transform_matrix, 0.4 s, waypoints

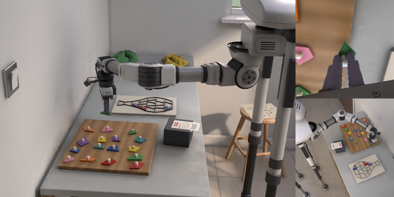R 797 -220 74, 0 0 -100, 24 -97 0, 11. Base. Camera 579 1520 851, 2 -92 -38, -100 -2 2
matrix: 0.971 0.238 -0.004 0.797 0.238 -0.971 -0.002 -0.220 -0.004 0.001 -1.000 0.074; gripper: 0.011
base: 0.000 0.000 0.000

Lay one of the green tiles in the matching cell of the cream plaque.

matrix: 0.958 -0.288 -0.003 0.776 -0.288 -0.958 -0.006 -0.316 -0.001 0.007 -1.000 0.082; gripper: 0.006
